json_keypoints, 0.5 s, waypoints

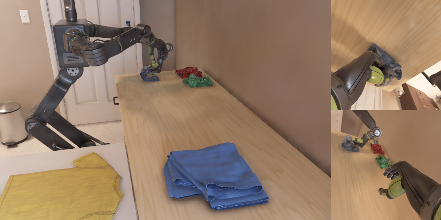R 476 -232 1030, 12 13 -98, 69 71 17, 43, tips 15 18 124, 21 76 125, 4 76 125, -12 76 122, -28 78 109. L 465 155 848, -93 15 -34, -34 4 94, 7, tips 17 -30 125, 20 -53 126, 2 -50 127, -13 -47 121, -28 -49 110. Base. Camera 227 -1776 1423, 17 90 -41, 98 -19 -2
{"right": {"points": [461.9, -247.5, 1148.6, 454.7, -254.3, 1025.0, 497.7, -210.0, 1036.0], "thumb": [15.1, 17.9, 124.3], "index": [21.0, 75.6, 124.9], "middle": [4.3, 75.7, 124.8], "ring": [-12.4, 75.9, 121.8], "little": [-27.8, 78.2, 109.4]}, "left": {"points": [576.6, 137.2, 888.2, 460.6, 155.3, 860.2, 469.5, 154.2, 835.1], "thumb": [16.8, -29.5, 125.5], "index": [20.1, -52.7, 126.3], "middle": [2.0, -49.7, 126.9], "ring": [-13.0, -47.0, 121.5], "little": [-27.8, -48.9, 109.5]}, "base": [0.0, 0.0, 0.000]}

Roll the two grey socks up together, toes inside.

{"right": {"points": [461.7, -247.3, 1148.8, 454.6, -254.2, 1025.1, 497.6, -209.8, 1036.1], "thumb": [15.2, 17.8, 124.1], "index": [21.0, 76.3, 124.7], "middle": [4.3, 76.5, 124.8], "ring": [-12.5, 75.6, 121.6], "little": [-27.8, 78.3, 109.4]}, "left": {"points": [578.7, 137.3, 883.4, 462.7, 155.6, 857.0, 468.6, 154.9, 837.9], "thumb": [17.2, -53.6, 117.4], "index": [19.6, -39.5, 121.3], "middle": [4.1, -41.2, 122.4], "ring": [-12.9, -46.5, 121.2]}, "base": [-0.1, 0.1, 0.000]}
